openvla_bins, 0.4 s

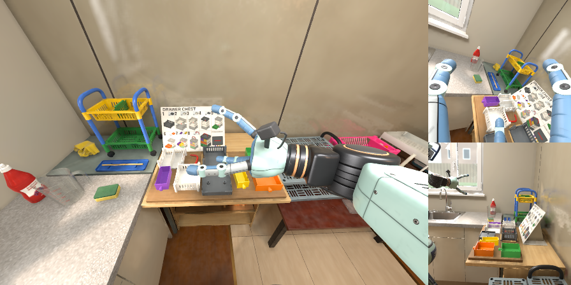R -4 8 321, -91 -15 38, 40 -52 76, 142, tips 0 -82 147, 71 41 147, -71 41 147. Base. Camera 653, 0 -79 -61

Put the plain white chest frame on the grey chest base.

122 134 142 117 130 125 223 128 138 128 120 123 128 136 123 128 128 128 128
